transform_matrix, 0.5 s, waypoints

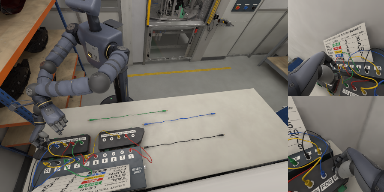R 699 177 96, 6 61 -79, 100 -8 1, 0, tips 15 38 123, 16 59 126, 6 45 63, -10 43 56, -22 42 51. L 601 272 264, 17 29 -94, -11 -94 -31, 5, tips 16 -32 124, 15 -62 126, 6 -44 74, -10 -40 66, -22 -39 60. Base. Camera 582 732 908, -52 -31 -79, -57 82 6
right matrix: 0.062 0.996 0.057 0.699 0.787 -0.084 0.612 0.177 0.614 0.007 -0.789 0.096; gripper: 0.000; thumb: 0.015 0.038 0.123; index: 0.016 0.059 0.126; middle: 0.006 0.045 0.063; ring: -0.010 0.043 0.056; little: -0.022 0.042 0.051
left matrix: 0.979 -0.109 0.173 0.601 -0.157 -0.943 0.293 0.272 0.131 -0.314 -0.940 0.264; gripper: 0.005; thumb: 0.016 -0.032 0.124; index: 0.015 -0.062 0.126; middle: 0.006 -0.044 0.074; ring: -0.010 -0.040 0.066; little: -0.022 -0.039 0.060
base: 0.000 0.000 0.000

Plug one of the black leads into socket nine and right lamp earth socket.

right matrix: 0.069 0.996 0.052 0.699 0.795 -0.086 0.600 0.174 0.602 0.000 -0.798 0.107; gripper: 0.005; thumb: 0.015 0.035 0.124; index: 0.016 0.063 0.126
left matrix: 0.979 -0.110 0.171 0.603 -0.157 -0.943 0.292 0.273 0.130 -0.313 -0.941 0.263; thumb: 0.016 -0.033 0.124; little: -0.021 -0.039 0.059
base: 0.000 0.000 0.001
